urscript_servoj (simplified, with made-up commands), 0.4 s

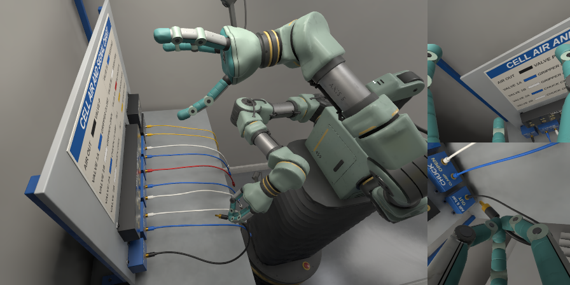R joints 99 -4 -83 98 107 -123 14, 504 129 1076, 57 5 -82, -51 81 -31, 0, tips 0 -2 147, 7 6 147, -6 4 148. L joints 139 10 -95 66 -139 82 -51, 655 42 1535, 98 0 -17, 0 -100 0, 142, tips 0 82 147, 71 -41 147, -71 -41 147. Torso joints 360. Base. Camera 675 392 1732, -20 -64 -74, -97 21 8
right: servoj([1.7218, -0.0777, -1.4449, 1.7038, 1.8624, -2.1450, 0.2443])
right: rq_move(255)
right: set_thumb([0.000, -0.002, 0.147])
right: set_index([0.007, 0.006, 0.147])
right: set_middle([-0.006, 0.004, 0.148])
left: servoj([2.4282, 0.1832, -1.6633, 1.1605, -2.4177, 1.4234, -0.8949])
left: rq_move(0)
left: set_thumb([0.000, 0.082, 0.147])
left: set_index([0.071, -0.041, 0.147])
left: set_middle([-0.071, -0.041, 0.147])
set_torso([0.360])
set_base([0.000, 0.000, 0.0000])

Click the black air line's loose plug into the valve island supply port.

right: servoj([1.7127, -0.0928, -1.4014, 1.5833, 1.7327, -2.2192, -0.1676])
right: rq_move(142)
right: set_thumb([0.000, 0.035, 0.113])
right: set_index([-0.035, -0.020, 0.097])
right: set_middle([0.037, -0.022, 0.095])
